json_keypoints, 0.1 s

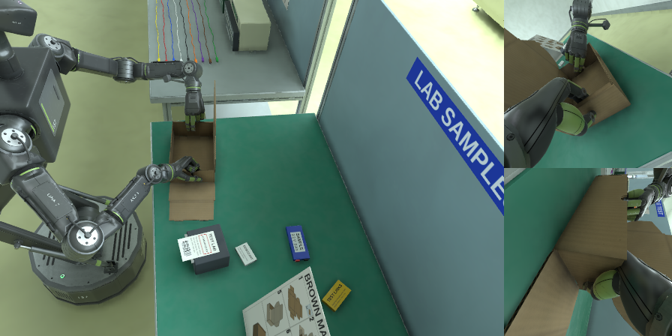R 541 -99 27, 77 -9 -63, 16 99 5, 0, tips 9 39 123, 24 50 125, 7 51 124, -10 43 56, -22 42 51. L 519 145 52, 2 -20 -98, 2 98 -20, 2, tips 19 -41 120, 25 -58 126, 6 -59 126, -9 -41 52, -22 -42 51. Base. Camera 531 -946 1117, 15 62 -77, 99 -12 10
{"right": {"points": [448.3, -87.4, 102.6, 538.9, -108.6, 26.2, 542.2, -88.9, 27.2], "thumb": [9.0, 39.4, 123.4], "index": [23.8, 49.6, 125.5], "middle": [6.5, 51.2, 123.9], "ring": [-9.8, 43.1, 56.1], "little": [-21.6, 41.8, 50.6]}, "left": {"points": [516.4, 169.3, 169.2, 519.2, 155.7, 49.4, 518.8, 133.8, 54.0], "thumb": [19.0, -40.9, 120.0], "index": [25.2, -58.1, 125.8], "middle": [6.5, -58.6, 125.7], "ring": [-9.4, -41.4, 52.5], "little": [-22.2, -41.9, 51.2]}, "base": [0.0, 0.0, 0.000]}

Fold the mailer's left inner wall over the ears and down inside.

{"right": {"points": [447.2, -88.4, 90.3, 537.8, -110.5, 14.1, 541.0, -90.7, 14.8], "thumb": [21.1, 81.7, 97.6], "index": [16.7, 27.5, 113.7], "middle": [4.4, 34.4, 113.0], "ring": [-10.0, 42.7, 56.0], "little": [-21.2, 41.8, 50.5]}, "left": {"points": [516.0, 145.9, 165.7, 516.2, 151.8, 45.4, 515.6, 131.8, 46.1], "thumb": [20.1, -67.3, 104.6], "index": [19.2, -34.1, 114.6], "middle": [4.7, -37.3, 113.1], "ring": [-10.5, -42.8, 55.4], "little": [-21.8, -41.9, 51.4]}, "base": [0.0, -0.1, 0.000]}
